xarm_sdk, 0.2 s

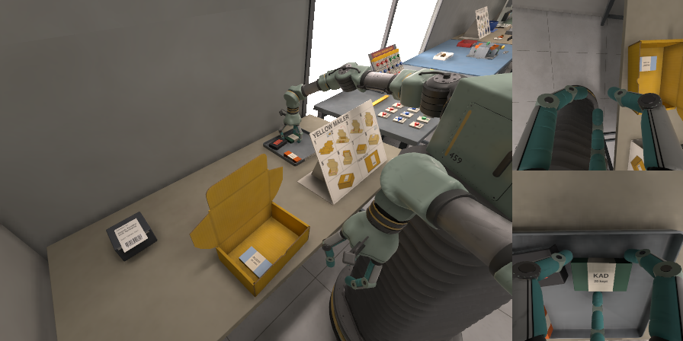R 344 -731 18, 0 0 -100, -100 -2 0, 88, tips 0 -50 146, 45 26 146, -46 27 146. L 444 134 229, 28 1 -96, 87 -42 25, 36, tips 0 26 147, 22 -13 146, -22 -13 146. Base. Camera 626 357 703, -5 -77 -64, -99 11 -6
right.set_servo_cartesian([344.3, -730.9, 18.1, 179.9, -0.1, -89.1])
right.set_gripper_position(525)
right.move_thumb(0.0, -49.8, 146.1)
right.move_index(45.3, 26.0, 146.2)
right.move_middle(-46.4, 26.6, 146.0)
left.set_servo_cartesian([444.0, 133.9, 228.9, 165.6, -7.2, 66.3])
left.set_gripper_position(213)
left.move_thumb(0.0, 26.0, 146.6)
left.move_index(22.3, -12.9, 146.5)
left.move_middle(-22.2, -12.6, 146.2)
base.move(0.0, 0.0, 0.0)

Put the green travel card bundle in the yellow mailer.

right.set_servo_cartesian([344.9, -730.4, 16.2, 180.2, -0.2, -89.1])
right.set_gripper_position(466)
right.move_thumb(0.0, -45.5, 146.4)
right.move_index(40.3, 23.0, 147.2)
right.move_middle(-41.4, 23.6, 147.0)
left.set_servo_cartesian([444.2, 133.7, 228.9, 165.6, -7.2, 66.3])
left.set_gripper_position(217)
left.move_index(22.7, -13.2, 146.4)
left.move_middle(-22.1, -13.4, 146.1)
base.move(0.1, 0.1, 0.0)
